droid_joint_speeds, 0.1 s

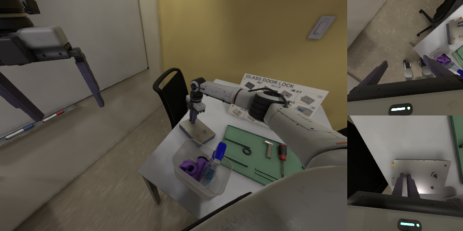R joints 71 38 -79 54 -101 81 103, 585 -349 57, 0 1 -100, -100 -6 0, 13. L joints 128 25 -105 83 -57 97 -125, 465 121 407, 0 0 -100, 0 -100 0, 128. Torso joints 373. Base. Head -23 43. Camera 146 -32 597, 67 -29 -68, -39 -92 0

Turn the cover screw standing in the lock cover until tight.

[0.01, -0.01, -0.05, -0.05, 0.08, -0.06, -2.19, 0.90, 0.00, 0.00, 0.00, 0.00, 0.00, 0.00, 0.00, 0.00, 0.000, 0.000, 0.000, 0.00, 0.00, 0.00]
